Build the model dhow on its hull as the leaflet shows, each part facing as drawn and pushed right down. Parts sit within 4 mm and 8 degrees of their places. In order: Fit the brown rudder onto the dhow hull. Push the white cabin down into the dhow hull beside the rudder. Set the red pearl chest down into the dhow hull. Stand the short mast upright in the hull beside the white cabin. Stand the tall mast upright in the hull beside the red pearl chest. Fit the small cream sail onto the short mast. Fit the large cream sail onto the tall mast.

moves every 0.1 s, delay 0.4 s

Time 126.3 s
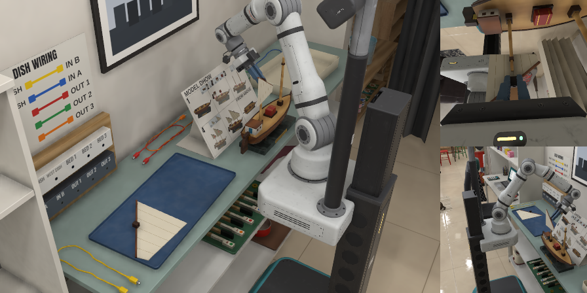C536 R539733678559571462554500584013e547643634

R500505500
R500505500
R500505500
R500505500
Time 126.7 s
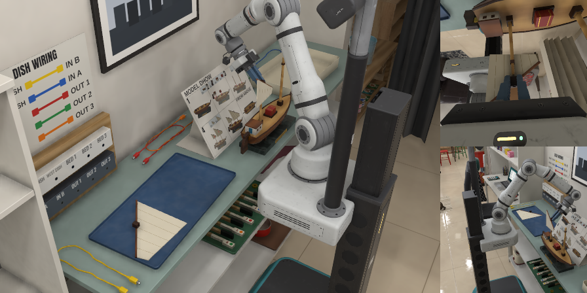C536 R539735678559571461555500583013e546644635

R500505499
R500505499
R500505500
R500505500
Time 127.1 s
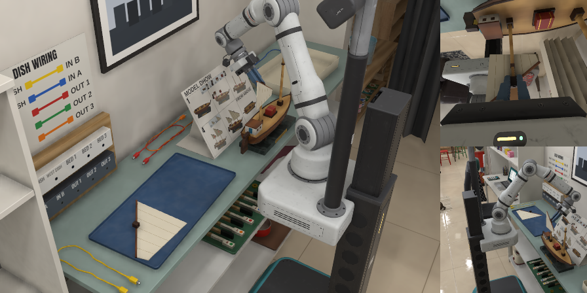C536 R539737678559571461555500583013e546644636

R500505500
R500505500
R500505500
R500505500
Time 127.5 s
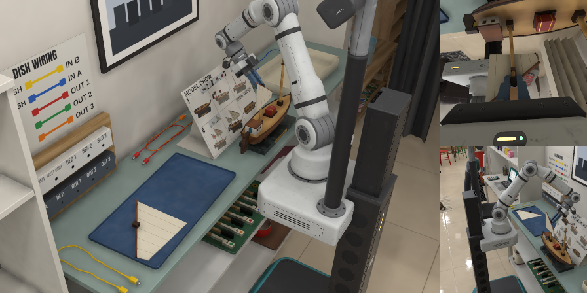C536 R539739678559571461555500583013e545645637

R501505500
R501504500
R500503500
hold
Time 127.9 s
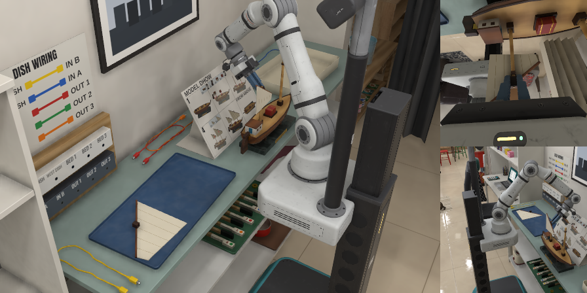C536 R539741678559571461555500583013e545646637

hold
hold
R500500500500500500500
hold
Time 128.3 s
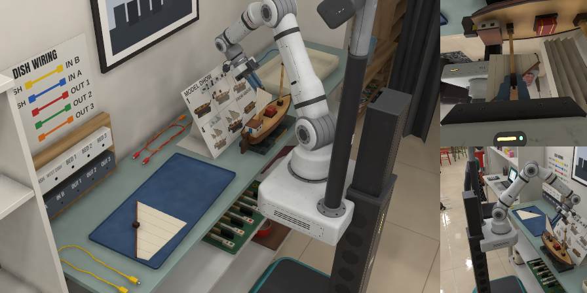C536 R539742678559571461555500583013e544646638

hold
hold
R500500500500500500510
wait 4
R495494503
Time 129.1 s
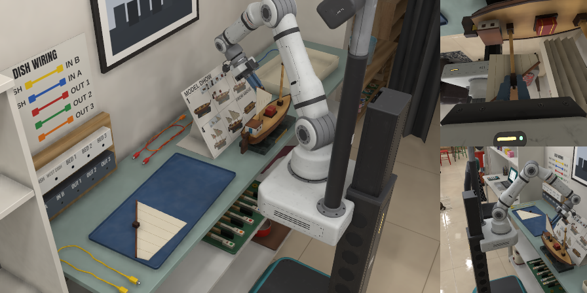C536 R538742678559570461555500583021e544646638

R489486507501500501500
R479480507502497504500
R471477504504492507500
R467480495502488508500
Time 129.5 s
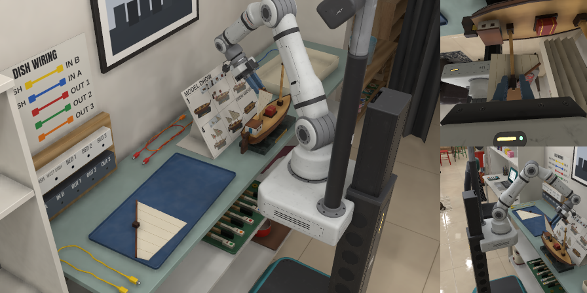C536 R538741679559570461555500583023e544646638

R466487486499485509500
R468493481495484508500
R472496479493483507507
R474499478492483507500
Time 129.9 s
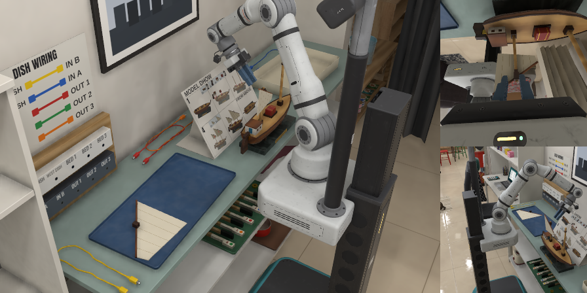C536 R527733680556577469546501589023e543644633

R475501476491484506500
R476502474491484505500
R476503474491484505500
R477504473491484505500
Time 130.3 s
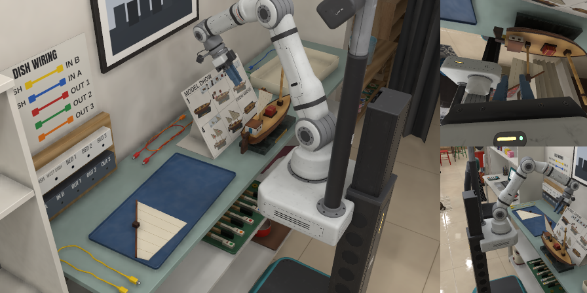C536 R514731671555580476522513597025e540642626

R477505473490484505500
R477506472490484504500
R477506472490484504500
R478506471490484504500
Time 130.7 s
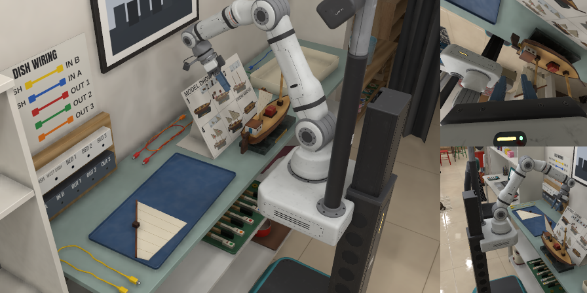C536 R504732660554581479497527596030e536641621

R479507471490484503500
R479508471490484503500
R478508471490484503500
R478508470490484502500
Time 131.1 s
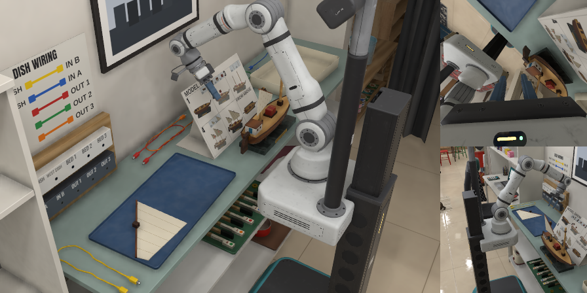C536 R494735648555581480472540588030e531642616

R479509469490484502500
R479510469489484503500
R479510469489484503500
R479510469489484503500
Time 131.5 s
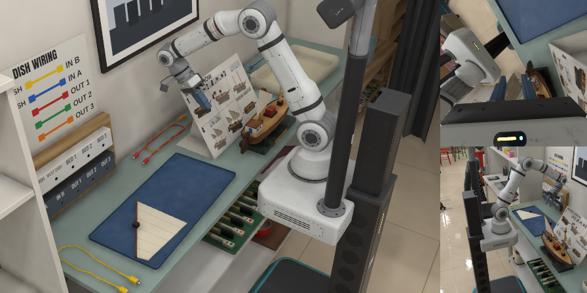C536 R485738635556581482451550572030e524645612

R478511469490484503500
R479512469490484503500
R479513468489484502500
R479513467489484502500
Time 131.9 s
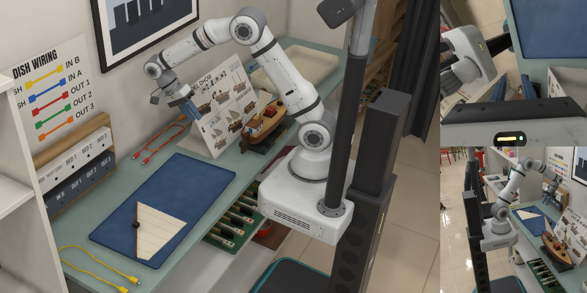C536 R477742624558580483436557552030e519647608

R479513468489485503500
R479514468489485504500
R479514468489485504500
R479515467489485503500
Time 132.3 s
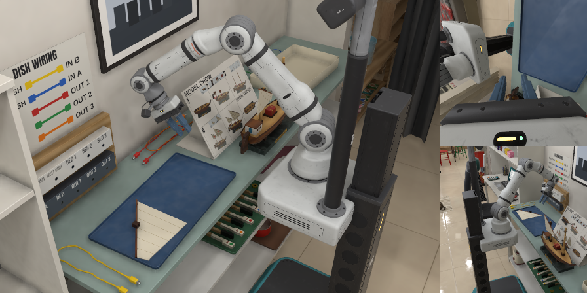C536 R466748609559579485424561522030e510654601

R479516467488485503500
R479516468488485504500
R479516468488485504500
R479517469488485505500
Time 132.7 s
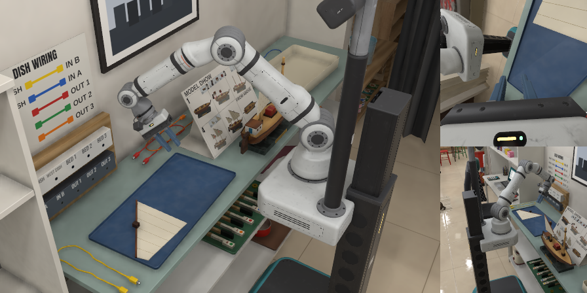C536 R457754595558580486419558494030e502660595

R479519469488485505500
R480519470488486505500
R480519470488486505500
R480520472488486505500
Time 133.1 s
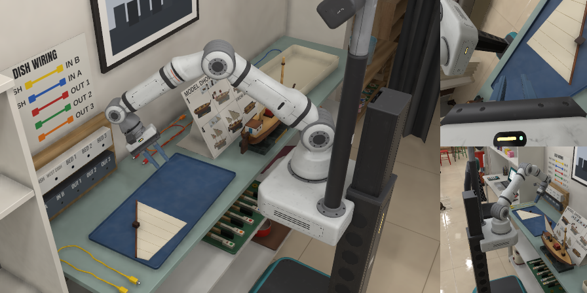C536 R448761581557581485420550466030e495669588

R481521473488486505500
R481522476487486505500
R482522477487487505500
R483524480487487506500
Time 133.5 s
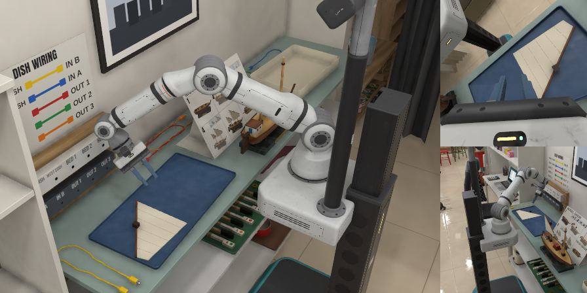C536 R440768570555582483426539445030e491676584

R484525483486487506500
R486527489487489505500
R488528493488490504500
R493527497491493503500
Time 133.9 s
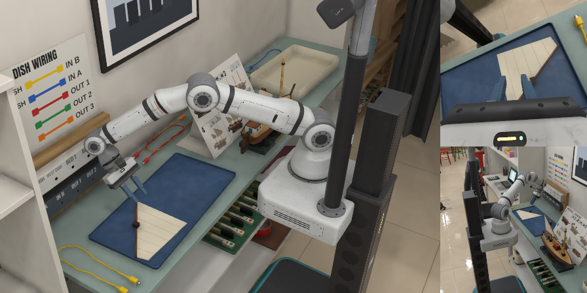C536 R431779558553582478439519423030e484691579

R499523500495497501500
R501514501498499500500
hold
R500501500
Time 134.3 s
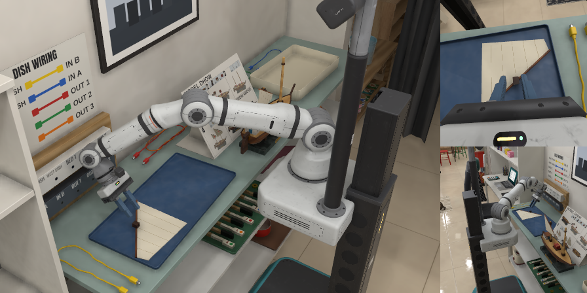C536 R426791555552581472451502413030e480704578

hold
hold
R502503499
R503508498
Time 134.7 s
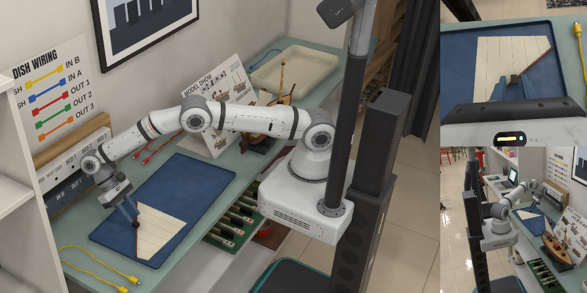C536 R426794555553580471452500412030e479707579

R503511498
R502511499
R502509499
R502507499
